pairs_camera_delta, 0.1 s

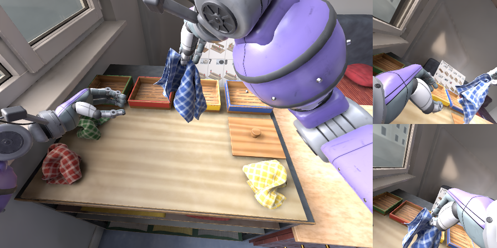R -4 -153 371, -25 40 88, 7 -90 43, 0, tips 15 39 124, 21 51 126, 3 49 126, -13 47 121. L -177 -51 432, 93 4 36, 19 79 -58, 35, tips 15 -22 124, 21 -72 126, 4 -72 126, -13 -72 122. Base. Head 0 50. Camera 538, 0 -64 -77

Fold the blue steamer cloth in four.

R: position x=+0 y=+0 z=+0 rotation rx=+0.0 ry=+0.0 rz=+0.0 thumb thumb_x=+6 thumb_y=+41 thumb_z=-24 index index_x=-3 index_y=-26 index_z=-14 middle middle_x=+3 middle_y=-13 middle_z=-8 ring ring_x=+0 ring_y=+1 ring_z=+0 | L: position x=+0 y=+0 z=+0 grip=+1 thumb thumb_x=+0 thumb_y=+0 thumb_z=+0 index index_x=+0 index_y=+0 index_z=+0 middle middle_x=+0 middle_y=+0 middle_z=+0 ring ring_x=+0 ring_y=+0 ring_z=+0 | head pan=-0.1 tilt=+0.0
